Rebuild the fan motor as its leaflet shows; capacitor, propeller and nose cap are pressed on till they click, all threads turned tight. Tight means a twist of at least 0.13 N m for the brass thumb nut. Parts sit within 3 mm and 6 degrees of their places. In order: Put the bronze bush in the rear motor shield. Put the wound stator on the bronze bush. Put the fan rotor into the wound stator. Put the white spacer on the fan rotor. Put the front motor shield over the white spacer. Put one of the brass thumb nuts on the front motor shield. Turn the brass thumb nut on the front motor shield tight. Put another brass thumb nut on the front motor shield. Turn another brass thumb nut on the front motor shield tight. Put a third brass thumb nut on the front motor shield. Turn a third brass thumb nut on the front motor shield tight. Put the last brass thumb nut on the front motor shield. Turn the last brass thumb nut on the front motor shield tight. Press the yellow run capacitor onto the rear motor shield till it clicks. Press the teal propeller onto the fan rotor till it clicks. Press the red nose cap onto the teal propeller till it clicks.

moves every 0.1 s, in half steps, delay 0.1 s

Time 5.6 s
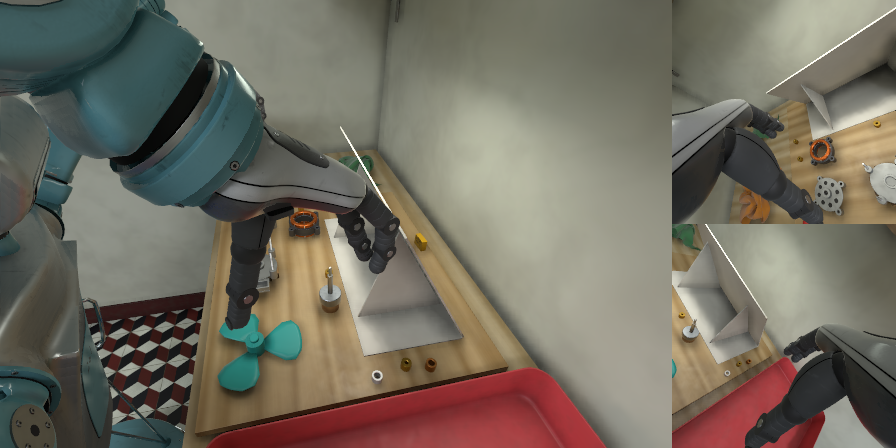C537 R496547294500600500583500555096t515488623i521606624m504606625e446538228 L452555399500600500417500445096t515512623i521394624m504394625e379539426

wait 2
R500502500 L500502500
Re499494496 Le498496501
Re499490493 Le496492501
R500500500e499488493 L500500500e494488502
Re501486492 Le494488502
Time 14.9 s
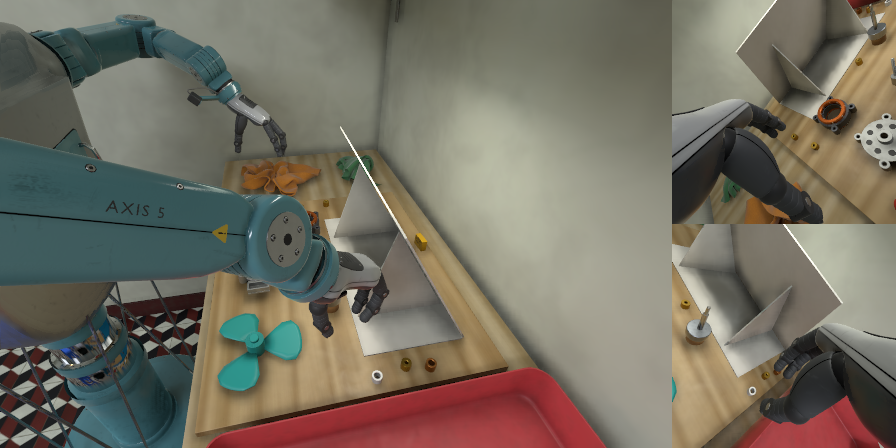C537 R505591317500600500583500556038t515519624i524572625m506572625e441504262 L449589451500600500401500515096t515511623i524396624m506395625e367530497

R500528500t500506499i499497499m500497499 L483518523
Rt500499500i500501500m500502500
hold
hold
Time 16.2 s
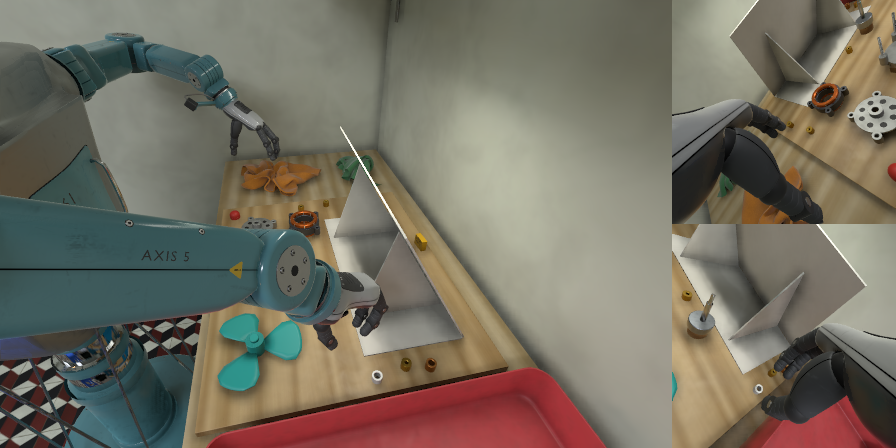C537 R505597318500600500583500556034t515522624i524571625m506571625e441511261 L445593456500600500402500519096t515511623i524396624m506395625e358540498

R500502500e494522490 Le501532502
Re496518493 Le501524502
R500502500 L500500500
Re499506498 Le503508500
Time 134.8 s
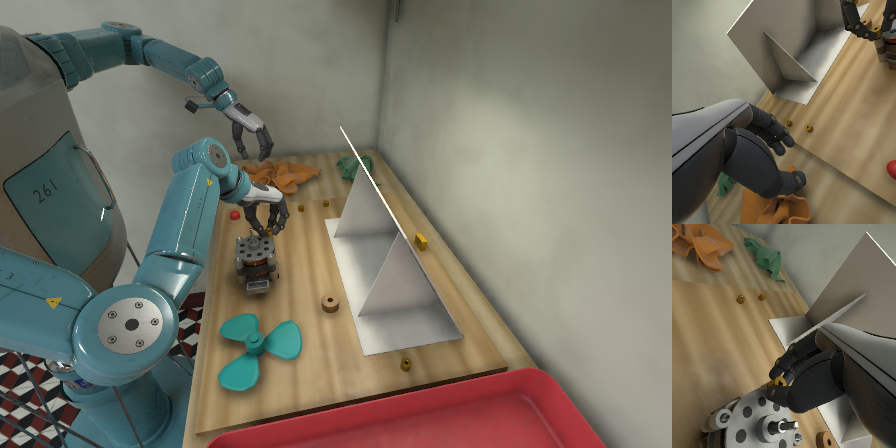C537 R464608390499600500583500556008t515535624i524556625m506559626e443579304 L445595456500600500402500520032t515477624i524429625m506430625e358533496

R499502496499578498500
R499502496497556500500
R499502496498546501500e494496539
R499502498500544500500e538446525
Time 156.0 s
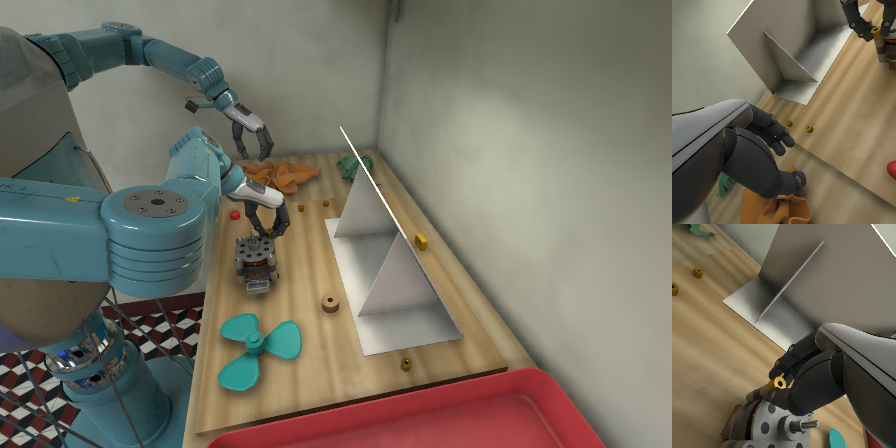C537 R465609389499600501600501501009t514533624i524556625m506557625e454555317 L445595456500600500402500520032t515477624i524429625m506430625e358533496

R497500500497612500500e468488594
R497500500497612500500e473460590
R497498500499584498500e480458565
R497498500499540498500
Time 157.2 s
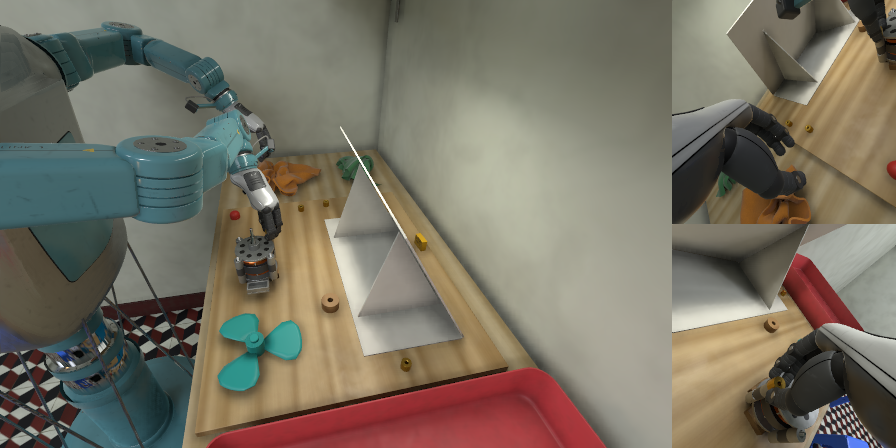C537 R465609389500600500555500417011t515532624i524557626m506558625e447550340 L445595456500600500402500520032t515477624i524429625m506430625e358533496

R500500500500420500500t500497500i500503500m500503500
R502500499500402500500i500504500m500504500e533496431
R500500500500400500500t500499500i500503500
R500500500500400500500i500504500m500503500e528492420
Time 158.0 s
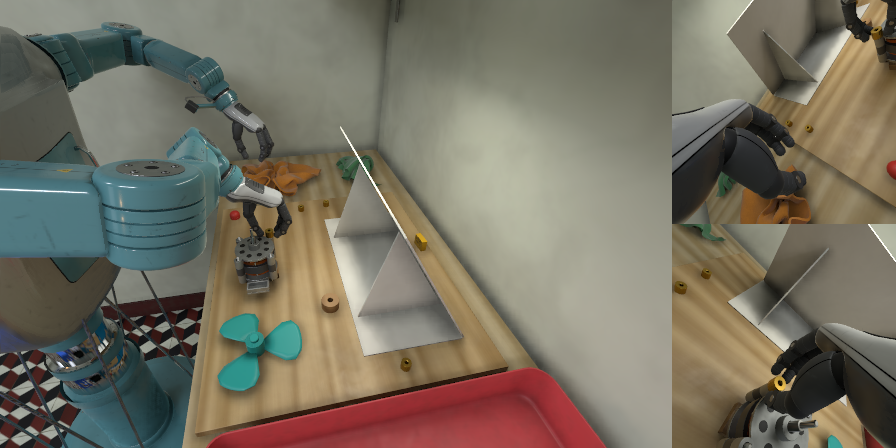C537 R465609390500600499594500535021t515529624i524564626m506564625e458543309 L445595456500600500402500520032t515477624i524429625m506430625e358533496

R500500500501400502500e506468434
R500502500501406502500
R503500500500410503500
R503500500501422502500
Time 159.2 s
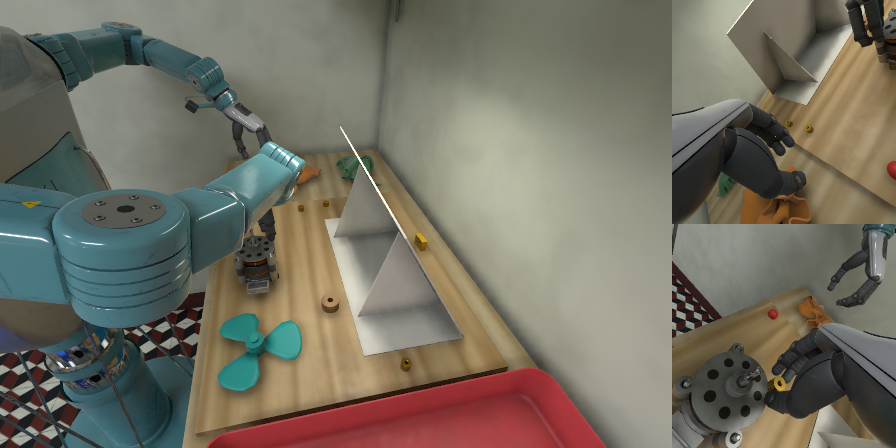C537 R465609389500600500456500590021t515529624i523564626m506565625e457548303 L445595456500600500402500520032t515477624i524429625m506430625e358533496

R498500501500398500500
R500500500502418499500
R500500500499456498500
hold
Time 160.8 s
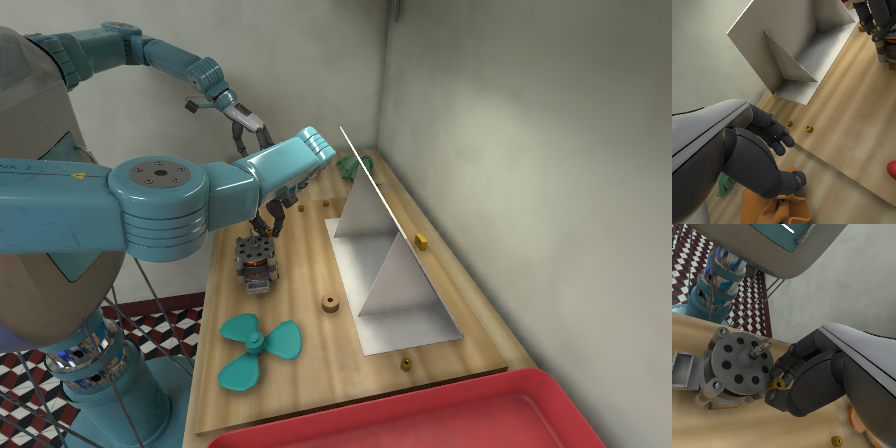C537 R465608390500600500408500540011t515531624i524557626m506557625e454550324 L445595456500600500402500520032t515477624i524429625m506430625e358533496

R502502499500548500500e515498442
R503502500499588498500
R502500499500606500500t502511497
R502500499502606499500t502512497i497492497m499494498e511472406
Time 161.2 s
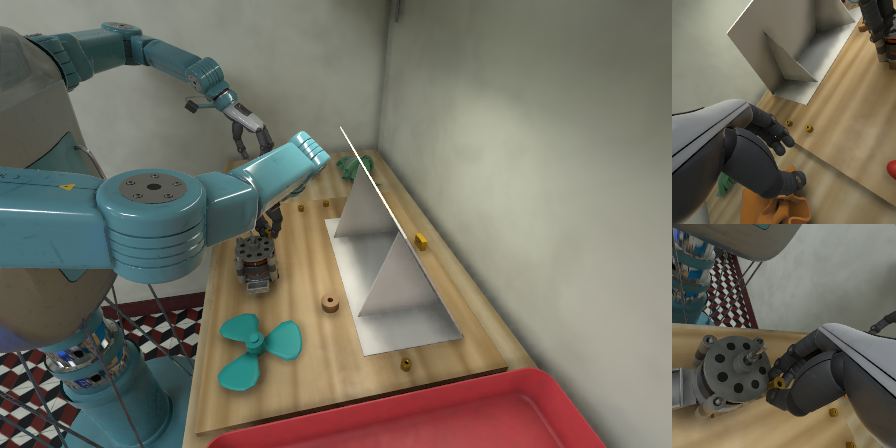C537 R465609390501600499426501568009t514532624i525556626m507557625e456550313 L445595456500600500402500520032t515477624i524429625m506430625e358533496

R502500499503592500500t502513497i497491497
R502500499503578500500e507450462
R502500499501570502500
R499502498501570502500e500488484
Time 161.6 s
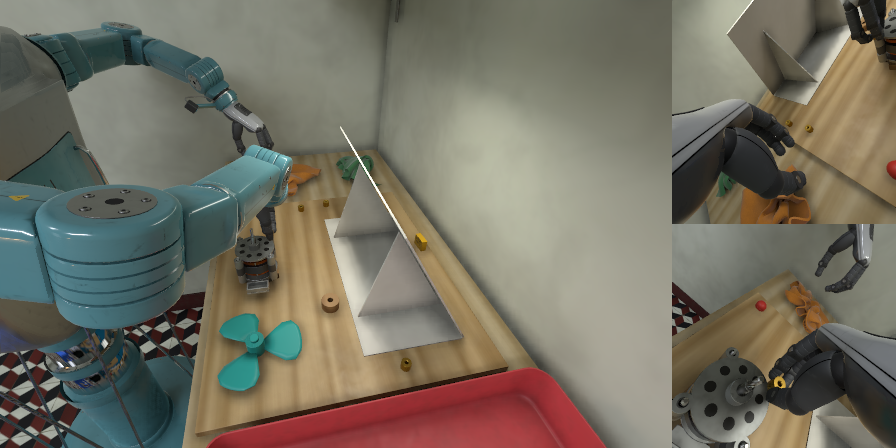C537 R465609389501600499486501599009t515533624i524556626m506557625e458542298 L445595456500600500402500520032t515477624i524429625m506430625e358533496

R499502498500572500500
R500502500500574500500
R500502500500584500500
R500502500500600500500
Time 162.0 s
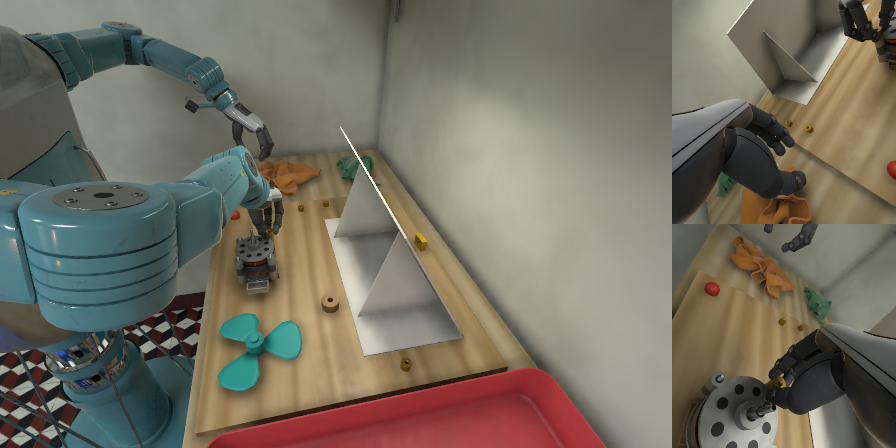C537 R465609389500600499537500593009t515533624i524556626m506557625e458542296 L445595456500600500402500520032t515477624i524429625m506430625e358533496

R500502500500610500500
R500500500500612500500e492536579
R500500500500612500500
R500502500499614498500
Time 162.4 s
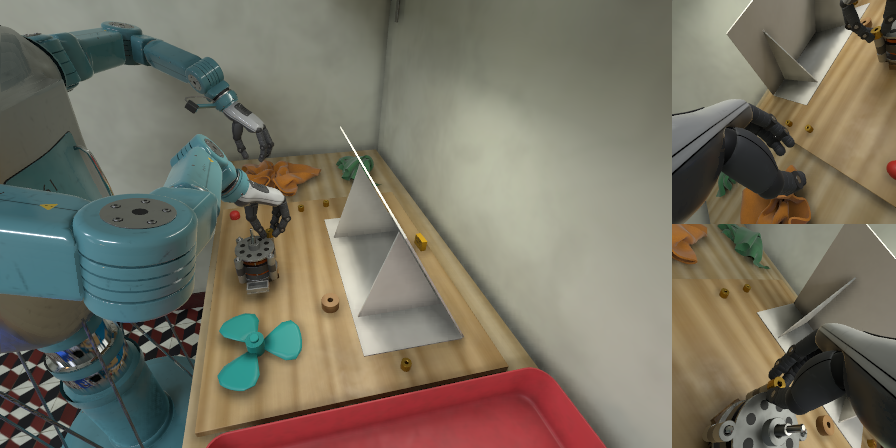C537 R465608389499600500591500541009t515533625i524556626m506557625e457551307 L445595456500600500402500520032t515477624i524429625m506430625e359533496

R499502498497614500500e470524600
R497500500497612500500e468510597
R497502500497612500500e470486593
R497502500498612501500e471460589
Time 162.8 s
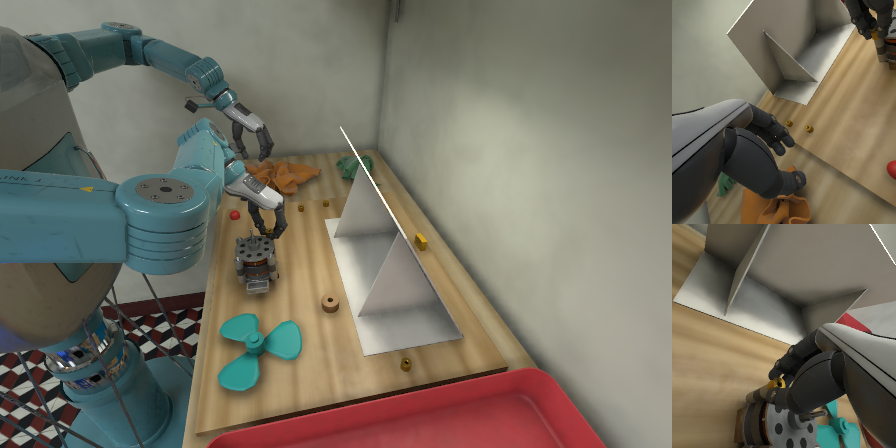C537 R465609389500600501592500460009t514532625i524556626m506556625e451556327 L445595456500600500402500520032t515477624i524429625m506430625e358533496

R497500500498584501500t503513496m500496498e479460564
R497500500499538498500
R497500500500508500500
Rt502511497m500497499
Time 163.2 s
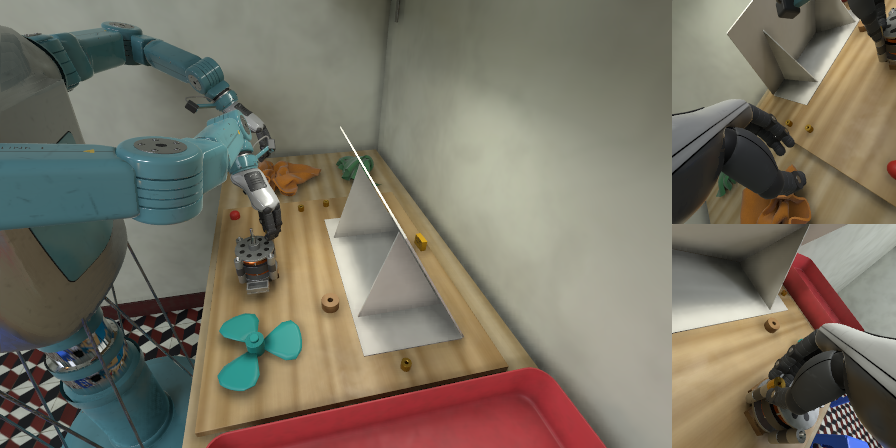C537 R465609389500600500555500416009t515533625i524556626m506556625e447550340 L445595456500600500402500520032t515477624i524429625m506430625e359533496

R498500501t501508497i498492497m500498499
Rt500504499i499496499m500499500
Rt499500500i499500500m500500499
R498500501500498500500t500499500i500501500m500501500
R498500501500496500500t500498500i500501500m500502500
R500500500500472500500t500498500i500501499m500502500
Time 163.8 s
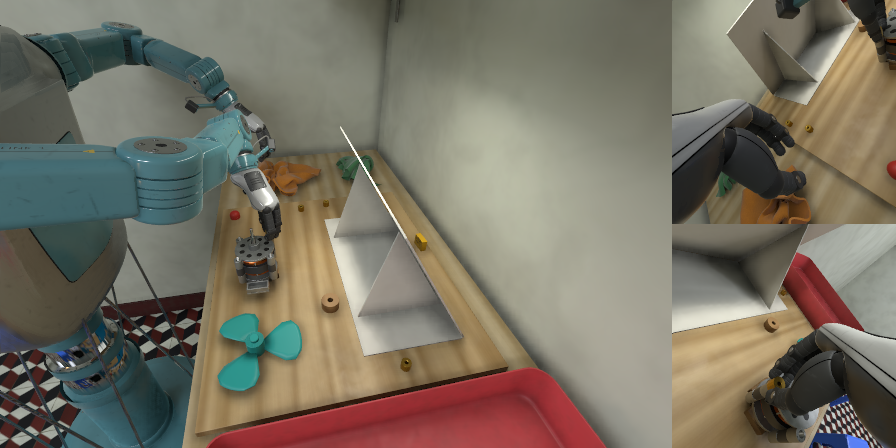C537 R465609389500600500555500417012t515532625i524558627m506558625e447550340 L445595456500600500402500520032t515477624i524429625m506430625e358533496

R500502500500432500500t500496500i499502499m500503500
R502502499500408500500i500508499m500506500e533492437
R502500499500400500500t500499500i499508499m500507500e532496427
R500500500500400500500i500505500m501506500
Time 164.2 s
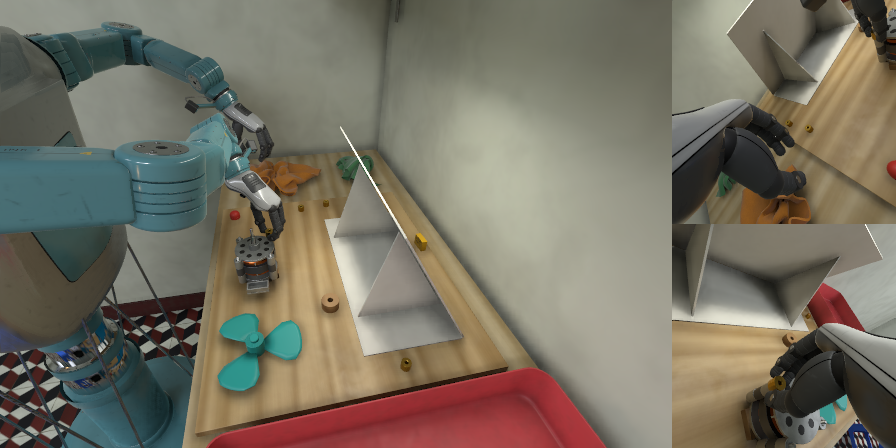C537 R465609389500600500585500447018t515528625i524561626m506561625e451548332 L445595456500600500402500520032t515477624i524429625m506430625e358533496

R500500500500400500500i500501500
R500500500500400500500i500498500m500499500
R502500499500400500500m500498500
R502500499500400503500
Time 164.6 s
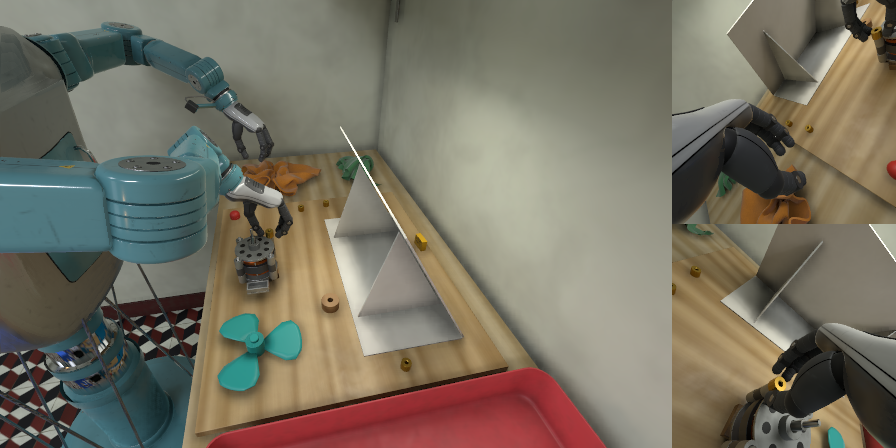C537 R465609390501600500596499528022t515529624i524565626m506566625e458544311 L445595456500600500402500520032t515477624i524429625m506430625e358533496

R502500499500400503500e507472425
R502500499501404502500
R502502499501408502500e502460466
R503502500501416502500
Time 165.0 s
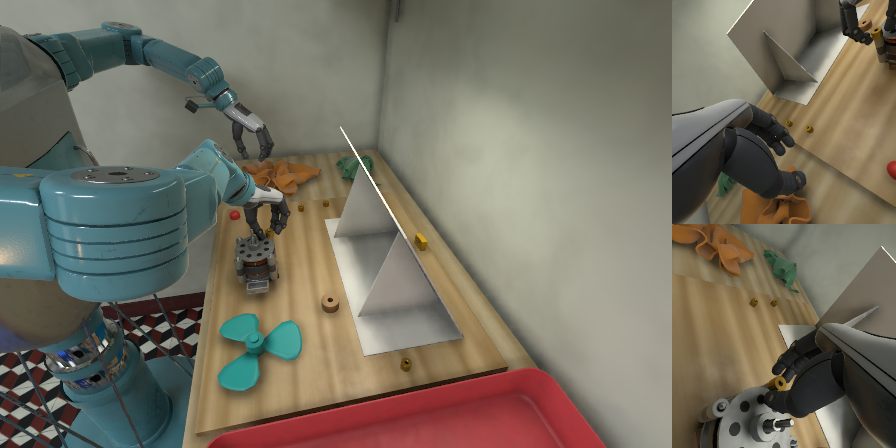C537 R464609389500600499553501585021t515529625i524565625m506565625e459537299 L445595456500600500402500520032t515477624i524429625m506430625e358533496

R506500500501430502500
R506500500501442502500
R504500502501446502500e500518503
R504500502500440500500e497566497
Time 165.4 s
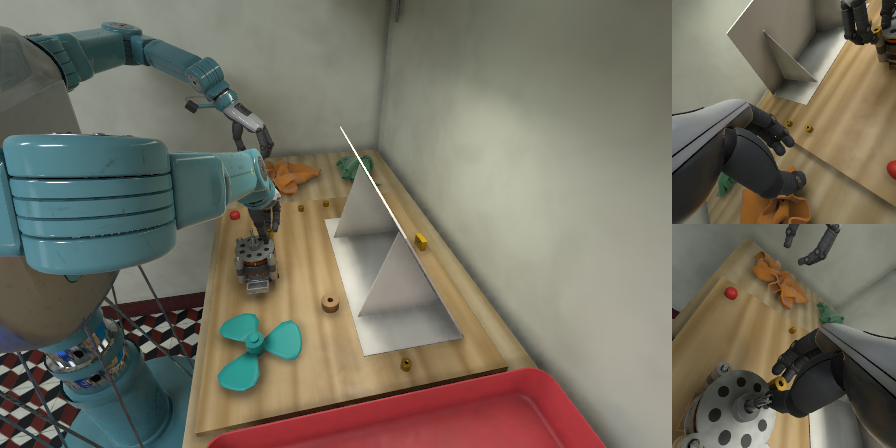C537 R465609389500600500510500600021t515529624i524565625m506565625e459531300 L445595456500600500402500520032t515477624i524429625m506430625e358533496

R501500502500430500500e493594504
R500500500500424500500e490582528
R500502500500414500500
R500502500500404500500
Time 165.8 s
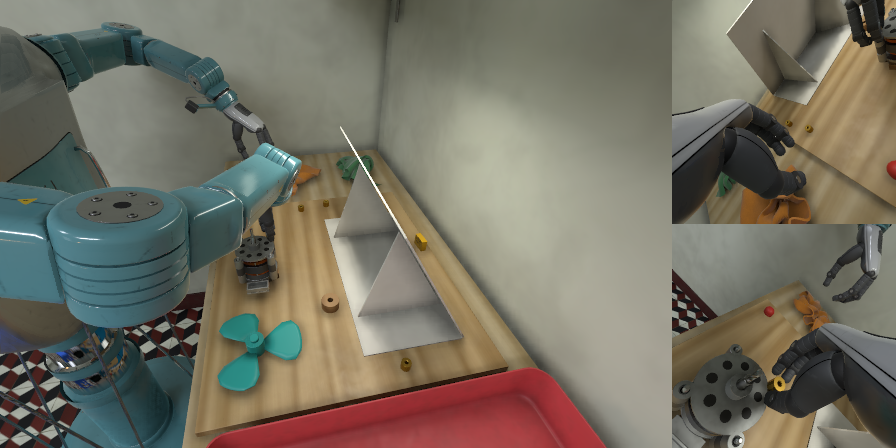C537 R465608389500600500455500589021t515529625i524565625m506565625e457549305 L445595456500600500402500520032t515477624i524429625m506430625e358533496

R500502500500398500500
R501500502500404500500
R498498501499440498500
hold
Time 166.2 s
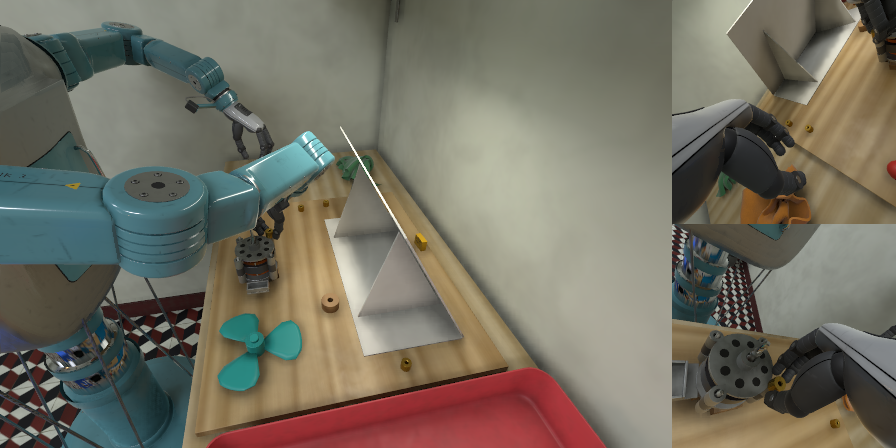C537 R465609389499600501411498545021t515529625i524564625m506565625e454551322 L445595456500600500402500520032t515477624i524429625m506430625e359533496

hold
R503502500499500498500
hold
R500500500
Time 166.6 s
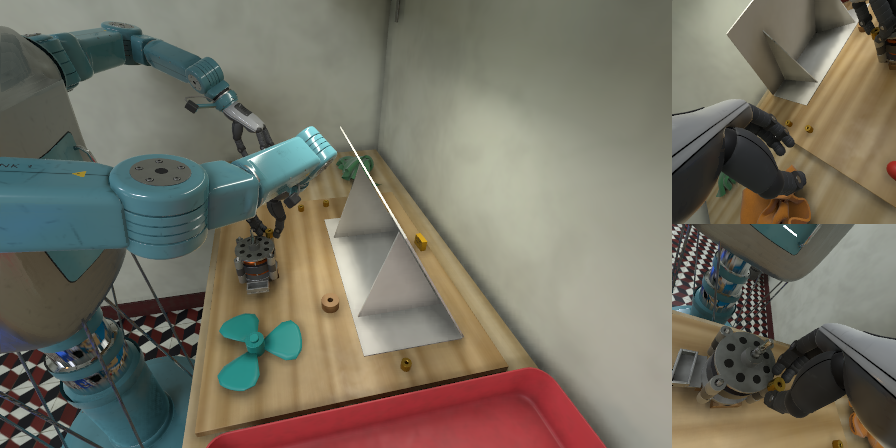C537 R465609389500600500407500537021t515529625i524564625m506565625e453550325 L445595456500600500402500520032t515477624i524429625m506430625e358533496

hold
hold
Rt500503500i500497500m500497500
R500500500500502500500t500505500i500495500m500495500
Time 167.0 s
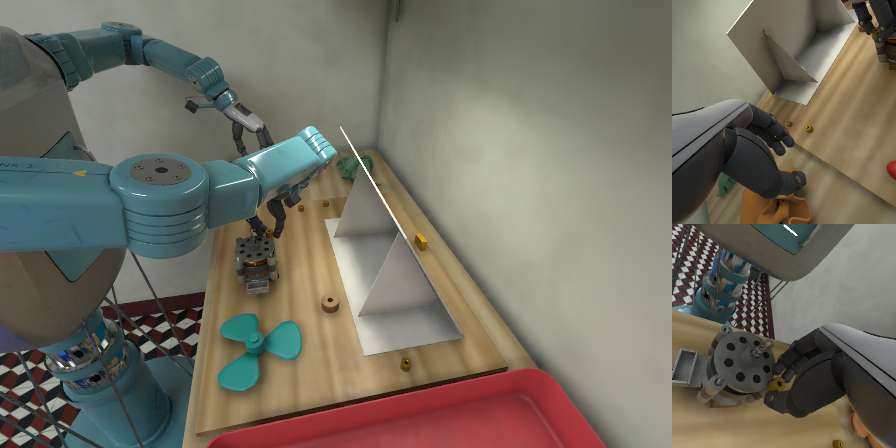C537 R465609389500600500407500537020t515529625i524564625m506564625e453550325 L445595456500600500402500520032t515477624i524429625m506430625e358533496

Rt500505500i500495500m500495500
R500500500500502500500t500503500i500495500m500495500
R498500501500502500500t500500499i500495500m500495500
R498500501500504500500t500502500i500499500m500499500
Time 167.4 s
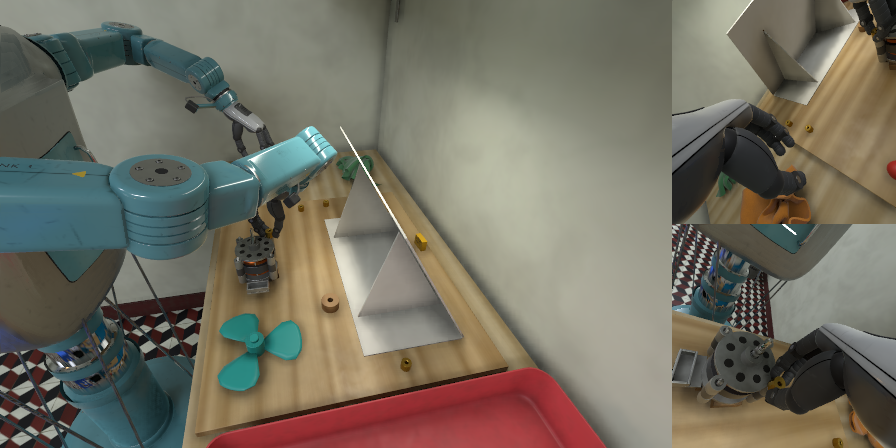C537 R465608389500600500407500538013t515532625i524559626m507559626e453550325 L445595456500600500402500520032t515477624i524429625m506430625e358533496

Rt501508498i500498499m500498499
R503502500500502500500t502514496i499497498m500497497
R501502502500502500500t502517495i499494498m499495497
R498500501500510500500t501515496m499494497e505494485
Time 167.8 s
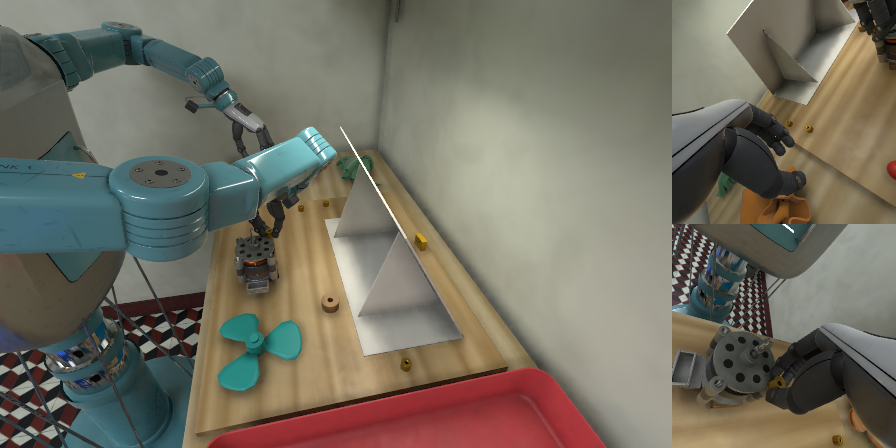C537 R465609389500600500408500540011t515533624i524559625m507559625e454550324 L445595456500600500402500520032t515477624i524429625m506430625e358533496

R500500500500548500500i499493498e516498439
R500500500500588500500
R500500500502606499500e515494389
R500500500502606499500e511470406
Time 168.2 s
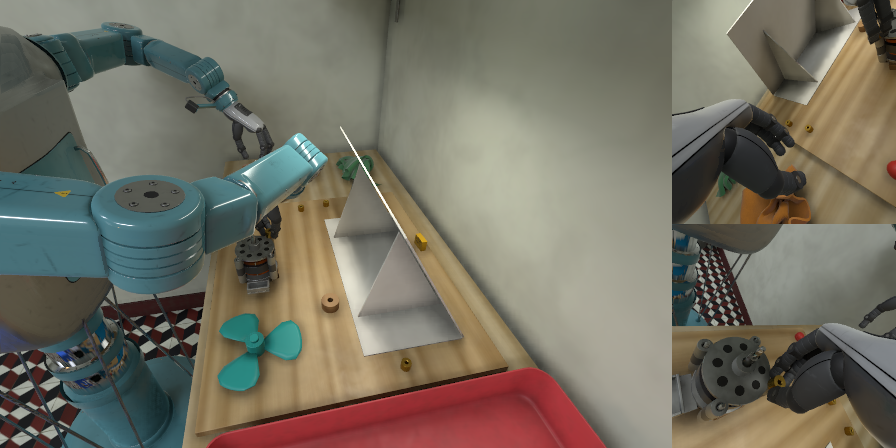C537 R465609389501600499434501575009t513534624i525558625m506558625e456550313 L445595456500600500402500520032t515477624i524429625m506430625e358533496

R500500500501592502500
R500500500501578502500t504513496e505454464
R500500500501570502500
R498502501501568502500e501486486
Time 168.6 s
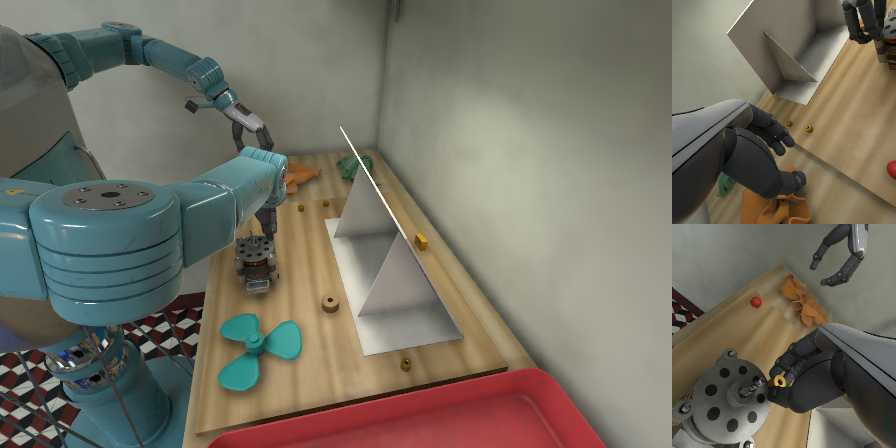C537 R465609389501600499493501600009t513535624i525558625m506558625e458542298 L445595456500600500402500520032t515477624i524429625m506430625e358533496

R498502501501572502500
R500500500500574500500
R501502502500584500500
R501502502500600500500
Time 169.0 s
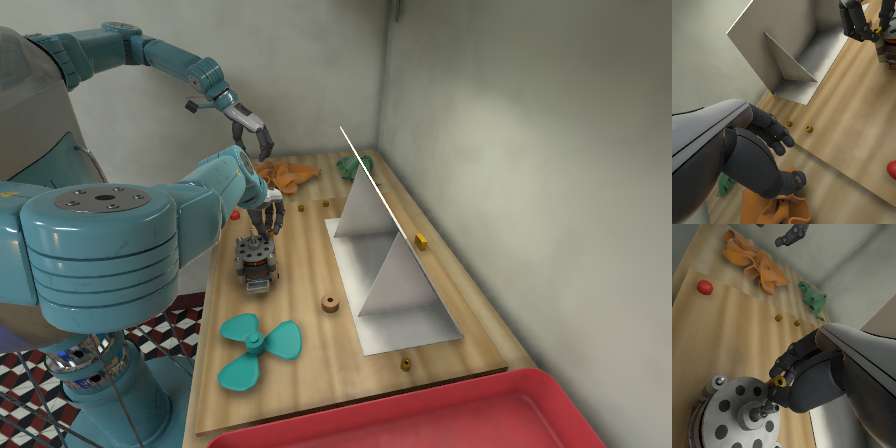C537 R465609389500600499544501590008t514535624i525558625m506558625e458542296 L445595456500600500402500520032t515477624i524429625m506430625e358533496

R501500502502610499500
R503500503500614497500t505512496i498493497
R503500500499614498500e484534594
R503500500499614498500
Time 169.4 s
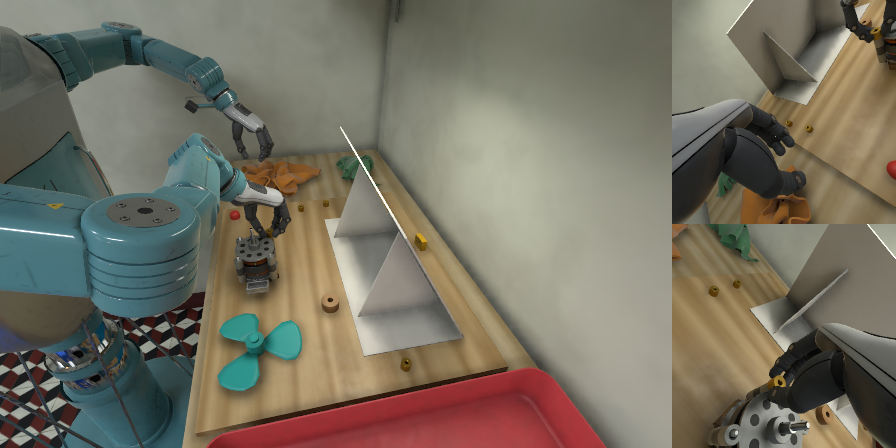C537 R465609389500600501598500522009t514534624i524557625m506558625e456553312 L445595456500600500402500520032t515477624i524429625m506430625e358533496

R503500500497614500500e472522599
R502500499498614501500e468514597
R502500499497614500500e470490593
R502500499497612500500t504515495m500497499e473460587
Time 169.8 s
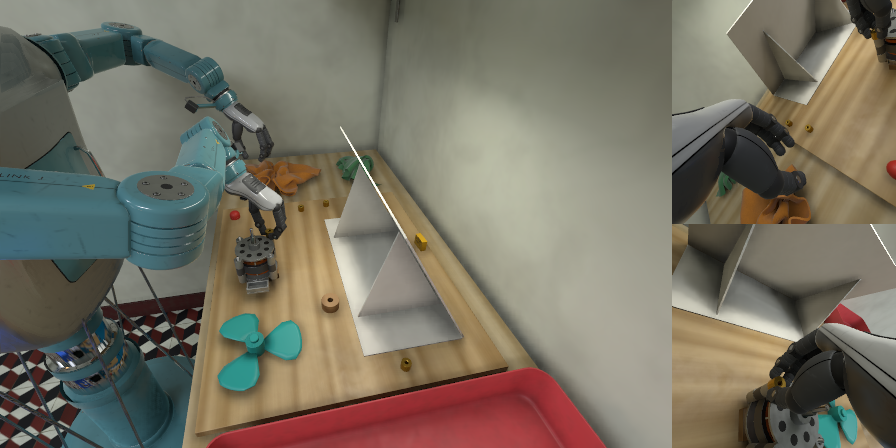C537 R465609389499600501587501451009t514534624i524557625m506557624e451556327 L445595456500600500402500520032t515477624i524429625m506430625e358533496

R502500499497584500500e479458564
R500498497499540498500
R500498497500512500500
hold
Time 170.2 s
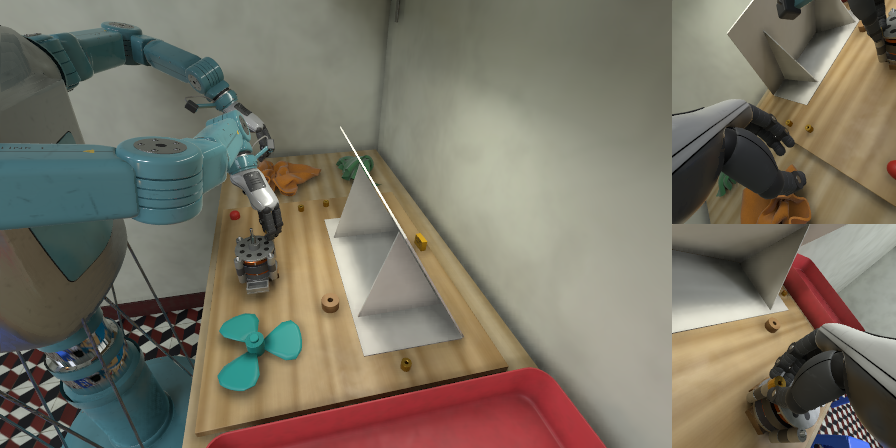C537 R465609390501600501555500416009t514534624i524557625m506558625e447550340 L445595456500600500402500520032t515477624i524429625m506430625e358533496

Rt505513496
Rt502506498i499497499m500498499
R500500497498498501500t500499500i500501500m500500499
Rm500501500
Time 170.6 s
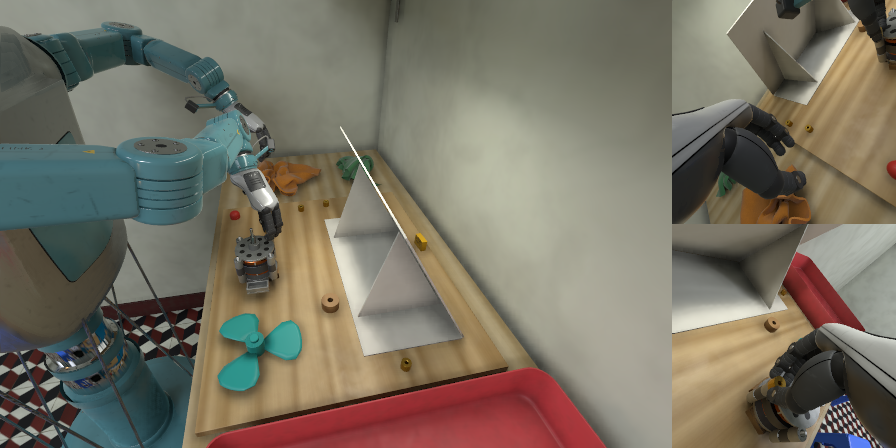C537 R465609390501600501555500416009t514533624i524557625m506558625e447550340 L445595456500600500402500520032t515477624i524429625m506430625e358533496

R502500499498496501500t500499500i500502500m500502500
R500500500498472501500t500499500i500502500m500503501
R500500500498434501500t500498499i500504500m500504500
R500500497500408503500t500497499m500504500e533494437
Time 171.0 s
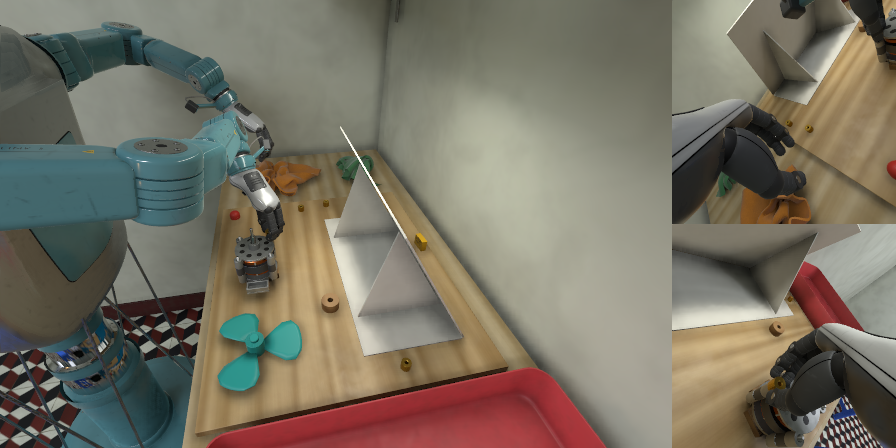C537 R465609390500600500567500426014t514531625i524560625m506560625e448550338 L445595456500600500402500520032t515477624i524429625m506430625e358533496

R500500497501400502500
R500500500500400500500e531490420
R498500501500400500500t501500500i500501500
R498500501500400500500i500502500
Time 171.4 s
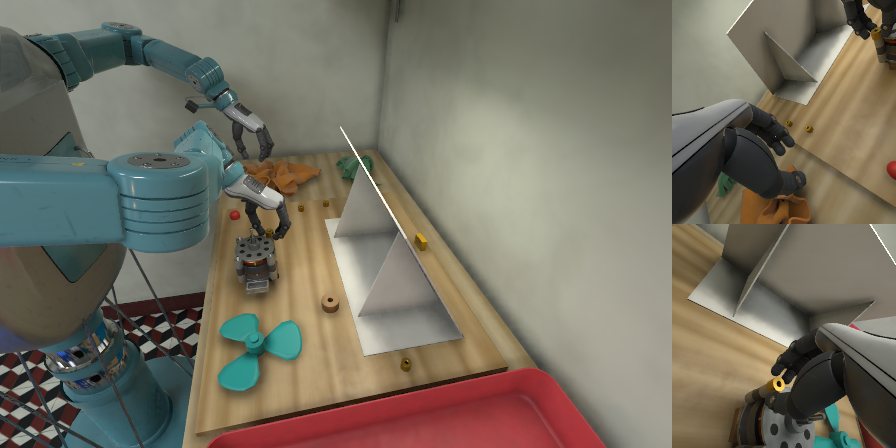C537 R465609389500600500600500490020t514528624i524562625m506564625e454547324 L445595456500600500402500520032t515477624i524429625m506430625e358533496

R500500500501400502500t501501501
R502500499501400502500m501501501e511474419
R503500500501400502500m501501500
R501502502501402502500e502468445
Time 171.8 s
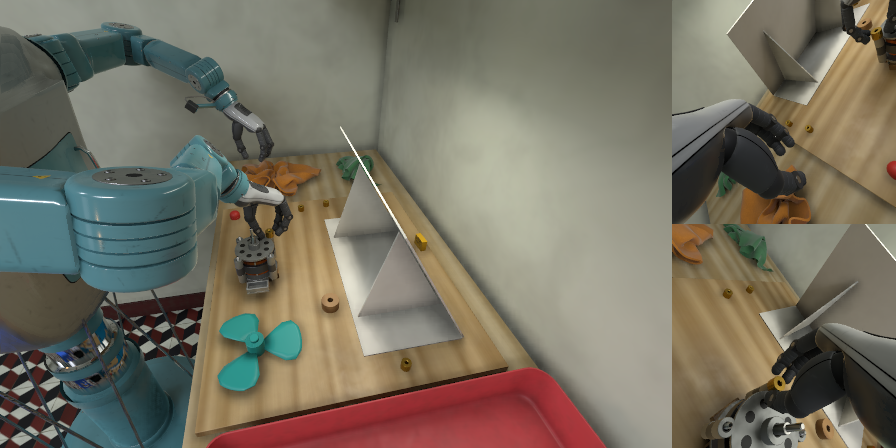C537 R465609389500600500573500568020t515530624i524564625m506564625e458541303 L445595456500600500402500520032t515477624i524429625m506430625e358533496

R502502499500408503500
R503502497500416503500
R504502499501430502500t499498500
R504500502503442500500
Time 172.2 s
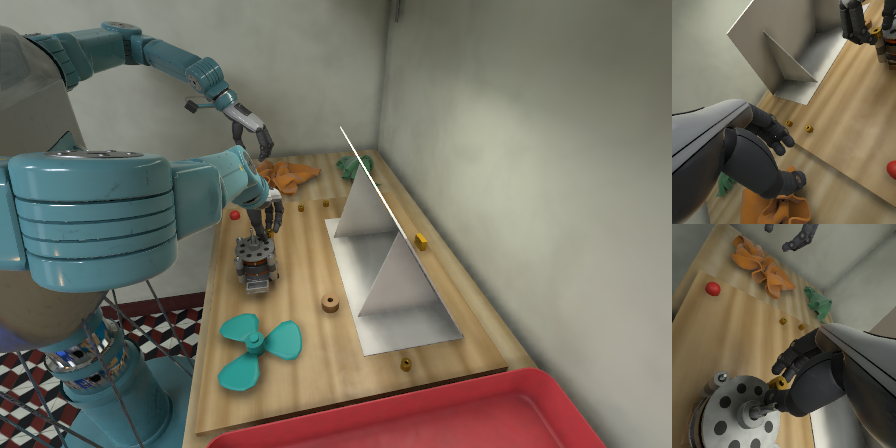C537 R465609389500600499525501597019t516530624i524564625m507565625e459534299 L445595456500600500402500520032t515477624i524429625m506430625e358533496

R505500503500446500500
R504500502500440500500e498560501
R500500503500430500500e491594505
R502502499500424500500t500501500
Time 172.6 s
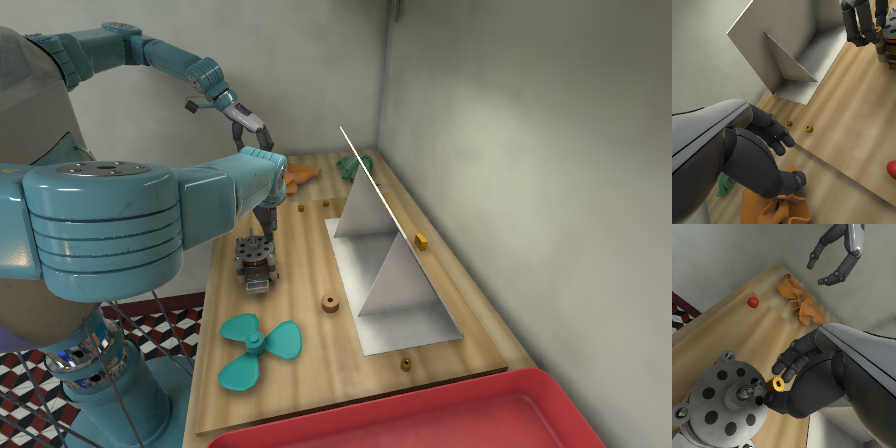C537 R465609390500600500475500597021t515528624i524564625m507565625e458543300 L445595456500600500402500520032t515477624i524429625m506430625e358533496

R500502500500414500500
R498502501500404500500
R498502501500398500500
R501498502500404500500
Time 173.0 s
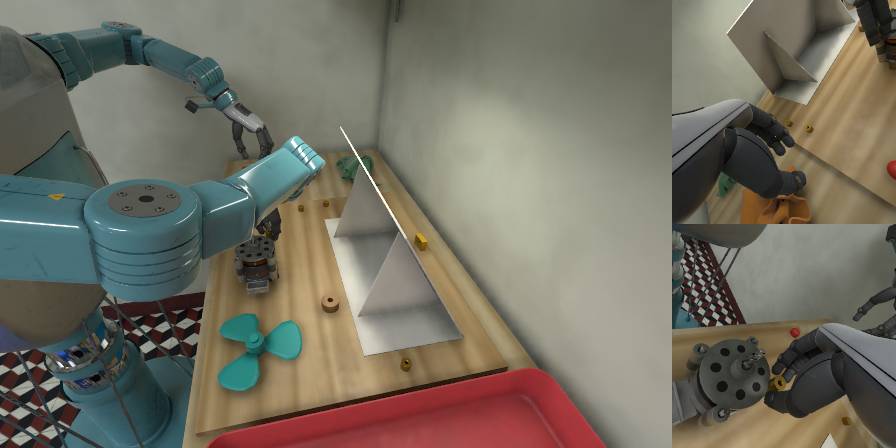C537 R465609389500600500426500567021t515529624i524564625m507565625e456550310 L445595456500600500402500520032t515477624i524429625m506430625e358533496

R500498500500440500500
R500500500499478498500
hold
hold
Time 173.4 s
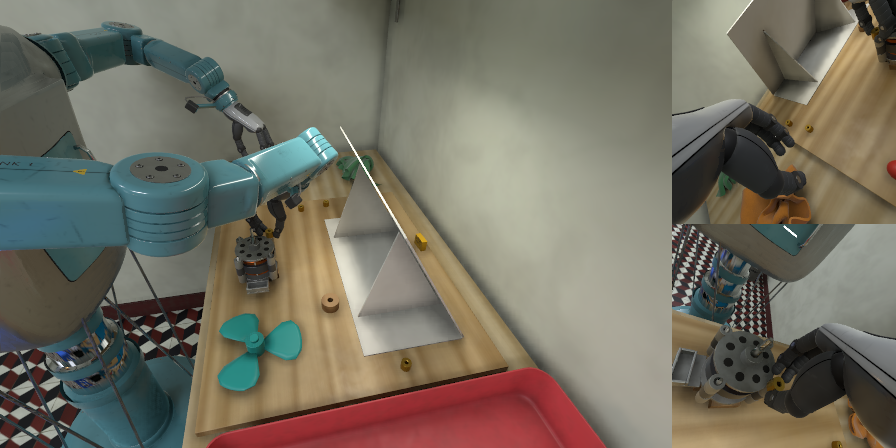C537 R465609390499600501407499536020t515529624i524564625m507565625e453550325 L445595456500600500402500520032t515477624i524429625m506430625e359533496

Rt500503500i500499501m500498501
R501500502499502498500t500505500i500497501m500496501
Rt500505500i500496500m500495500
R500500500502504499500t500505500i499494500m500494500
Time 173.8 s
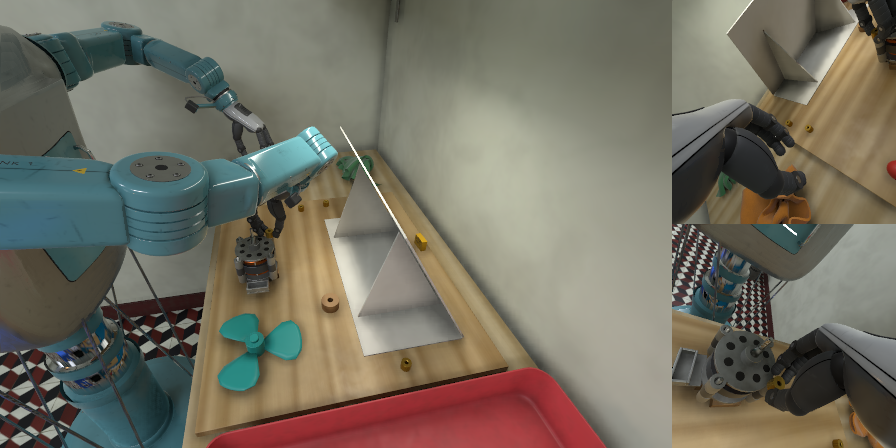C537 R465609390500600500407500537015t515532625i524563626m507561626e453549326 L445595456500600500402500520032t515477624i524429625m506430625e358533496

Rt500499500i499498500m500494500
R500500500500502500500m500494500
R500502500500502500500t501505499i500498499m500498499
R500502500500504500500t501512497i500495498m499498497
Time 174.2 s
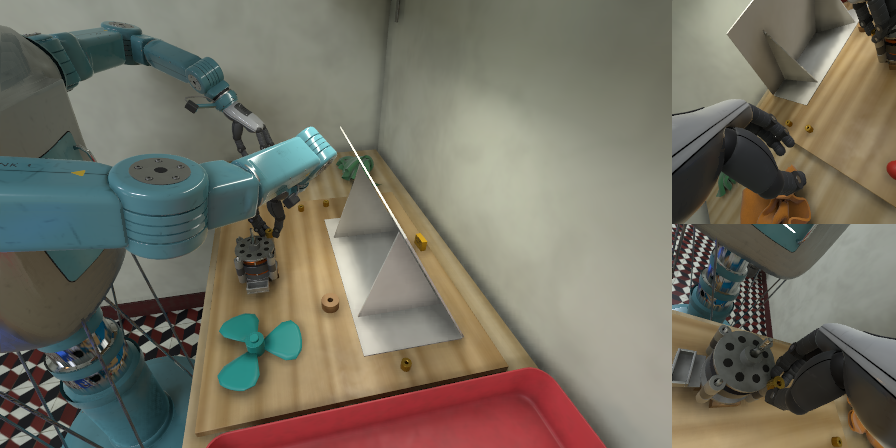C537 R465609390500600500408500539013t515531625i524561626m507557627e453550325 L445595456500600500402500520032t515477624i524429625m506430625e358533496

R502500499t501511497i500496499m499499498
R500500500500510500500t501511497i499496499m500497498
R500500500500548500500m500496498
R500500500500588500500i499495498e521500399
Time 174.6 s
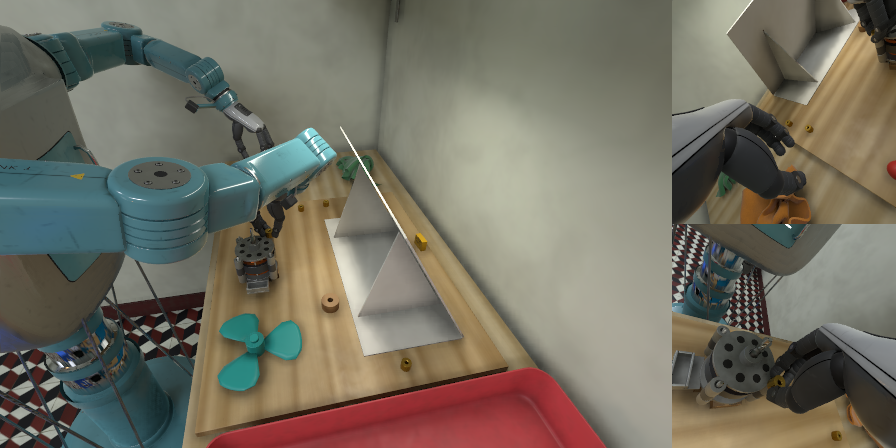C537 R465609390500600500411500546010t515534624i524559625m506558625e454550323 L445595456500600500402500520032t515477624i524429625m506430625e358533496

R500500500500604500500t502511497
R500500500500606500500t502513496i499494498m500495498e513470409
R501500502503594500500m500494497
R500500500503578500500t504513496e506452461
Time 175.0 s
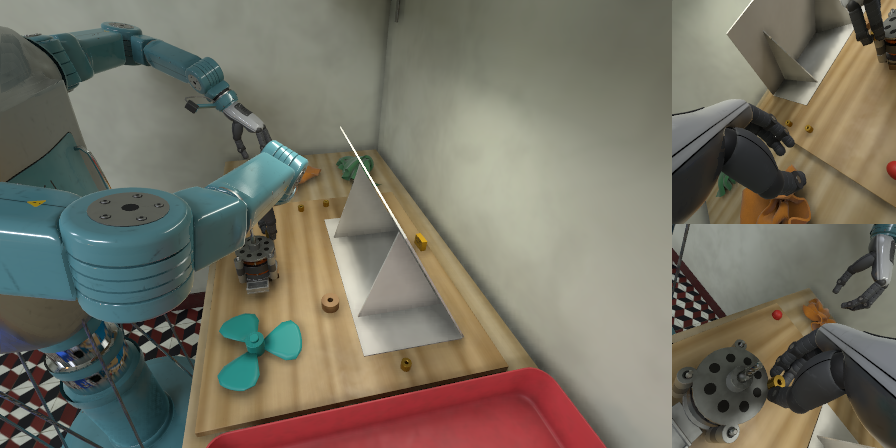C537 R465609389501600499466501594009t512535624i524559625m507558625e458547303 L445595456500600500402500520032t515477624i524429625m506430625e358533496

R499500498501568502500i498493498m499495498
R497500500500568503500e500488484
R498500501500572503500
R498500501501576502500t507512496
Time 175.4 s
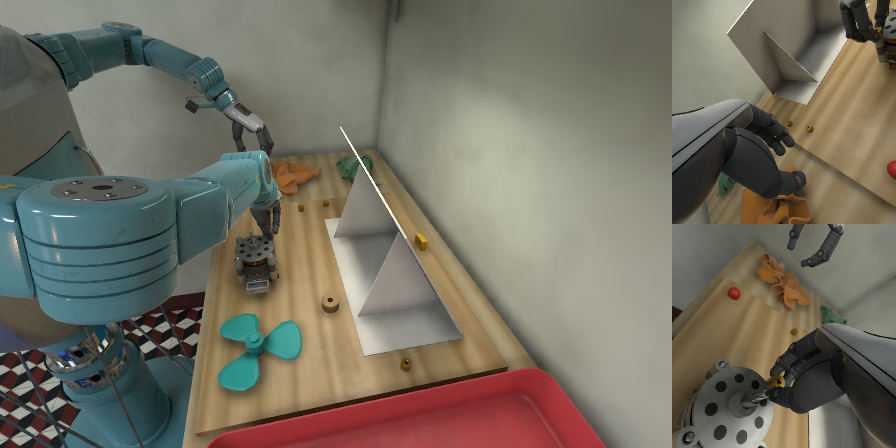C537 R465609389500600499517501598007t512536624i524559625m506556624e458540297 L445595456500600500402500520032t515477624i524429625m506430625e358533496

R498500501502586499500
R500500503500600500500
R501500504500610500500
R503500503499614498500t508512496i498492497m500497499e490538583
